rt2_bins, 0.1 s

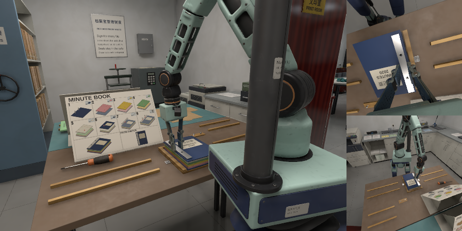R 370 198 69, 2 -7 -100, -28 96 -7, 21. Base. Camera -381 355 411, 95 -18 -27, -20 -98 -3

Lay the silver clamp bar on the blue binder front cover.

0 128 128 128 133 129 127 255 128 128 128
